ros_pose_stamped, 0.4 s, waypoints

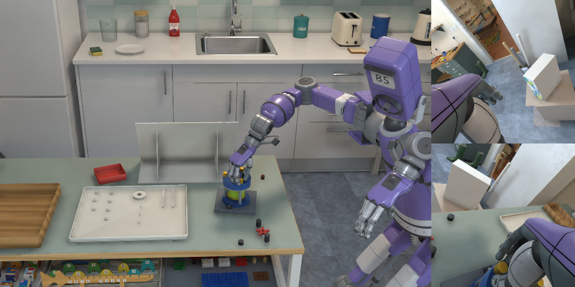R 506 -274 141, 0 0 -100, 92 39 -1, 22, tips 15 28 124, 24 66 125, 6 66 125, -10 40 66. L 361 385 397, 0 0 -100, -94 -34 0, 96, tips 15 12 123, 21 -106 124, 4 -106 125, -13 -107 122. Base. Camera 1017 1305 1169, -22 -86 -47, -97 24 2
right_pose: {position: {x: 0.5062, y: -0.2741, z: 0.1413}, orientation: {x: -0.550, y: -0.835, z: 0.003, w: 0.000}}
right_gripper: {position: 0.0223}
right_thumb: {thumb_x: 0.0149, thumb_y: 0.0283, thumb_z: 0.1241}
right_index: {index_x: 0.0238, index_y: 0.0657, index_z: 0.1253}
right_middle: {middle_x: 0.0062, middle_y: 0.0656, middle_z: 0.1249}
right_ring: {ring_x: -0.0099, ring_y: 0.0404, ring_z: 0.0655}
left_pose: {position: {x: 0.3612, y: 0.3854, z: 0.3969}, orientation: {x: -0.819, y: 0.573, z: -0.001, w: 0.001}}
left_gripper: {position: 0.0960}
left_thumb: {thumb_x: 0.0150, thumb_y: 0.0120, thumb_z: 0.1231}
left_index: {index_x: 0.0211, index_y: -0.1057, index_z: 0.1242}
left_middle: {middle_x: 0.0040, middle_y: -0.1062, middle_z: 0.1253}
left_ring: {ring_x: -0.0126, ring_y: -0.1069, ring_z: 0.1215}
base: {forward: 0.0000, left: 0.0000, turn_left: 0.000}

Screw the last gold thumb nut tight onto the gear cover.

right_pose: {position: {x: 0.5082, y: -0.2743, z: 0.1414}, orientation: {x: -0.384, y: -0.923, z: -0.001, w: -0.001}}
right_gripper: {position: 0.0224}
right_thumb: {thumb_x: 0.0140, thumb_y: 0.0286, thumb_z: 0.1241}
right_index: {index_x: 0.0238, index_y: 0.0652, index_z: 0.1249}
right_middle: {middle_x: 0.0064, middle_y: 0.0657, middle_z: 0.1249}
right_ring: {ring_x: -0.0099, ring_y: 0.0405, ring_z: 0.0650}
left_pose: {position: {x: 0.3615, y: 0.3851, z: 0.3971}, orientation: {x: -0.819, y: 0.573, z: -0.001, w: 0.001}}
base: {forward: 0.0000, left: -0.0001, turn_left: 0.000}
